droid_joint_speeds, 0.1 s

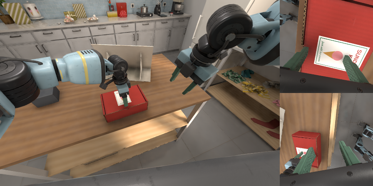R joints 135 53 -100 121 -78 79 -52, 426 -195 270, 21 15 -97, -84 -47 -25, 60. L joints 113 10 -108 72 -77 76 -17, 536 38 94, -5 -1 -100, 97 25 -5, 84. Torso joints 473. Base. Head -7 46. Camera 146 -9 534, 69 -8 -72, -11 -99 0

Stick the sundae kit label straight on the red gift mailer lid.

[0.01, 0.02, 0.00, 0.03, 0.00, 0.00, 0.01, 0.46, 0.16, 0.08, 0.01, 0.30, -0.09, -0.05, 0.23, 0.24, 0.001, 0.000, 0.000, 0.00, 0.00, 0.00]
